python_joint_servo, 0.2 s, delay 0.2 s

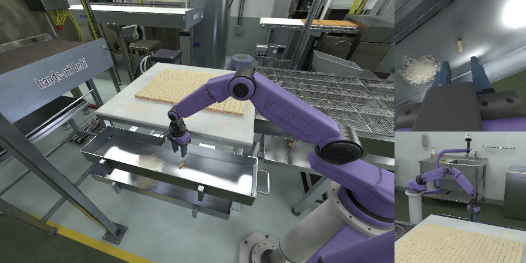R joints -17 -21 62 70 0 48 103, 516 336 857, 1 0 -100, -91 -42 -1, 38. Camera 53 500 1432, 64 -35 -68, -48 -88 0
arm.servo_j([-0.293, -0.363, 1.085, 1.216, -0.003, 0.835, 1.791])
arm.gripper.move(0.038)

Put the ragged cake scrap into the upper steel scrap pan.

arm.servo_j([-0.299, -0.355, 0.961, 1.224, -0.003, 0.955, 1.788])
